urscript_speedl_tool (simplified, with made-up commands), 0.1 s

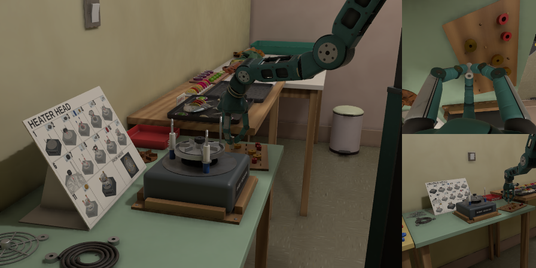R 105 464 1427, 0 100 0, 57 0 -82, 9, tips 0 -12 152, 11 6 152, -13 7 152. Base. Camera 517, 0 30 95, 100 -1 0

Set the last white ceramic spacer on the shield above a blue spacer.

speedl(in_tool([-0.044, 0.048, -0.196, 0.01, 0.00, -0.33]), a=5)
rq_move(255)
set_thumb([0.000, 0.000, 0.000])
set_index([0.000, 0.000, 0.000])
set_middle([0.000, 0.000, 0.000])
set_base([0.000, 0.000, 0.00])
